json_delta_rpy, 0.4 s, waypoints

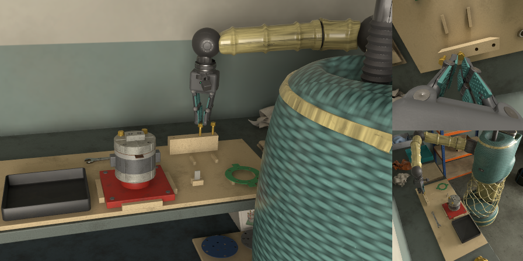R 717 -320 115, 1 1 -100, 84 54 2, 12. Base. Camera -247 658 642, 66 -65 -38, -69 -72 3

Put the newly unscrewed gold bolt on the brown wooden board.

{"arm": {"position": {"x": -0.5, "y": 0.1, "z": -1.5}, "rotation": {"roll": 0.1, "pitch": 0.1, "yaw": 0.0}, "grip": 0.24}, "base": {"forward": 0.1, "left": 0.0, "turn_left": 0.0}}
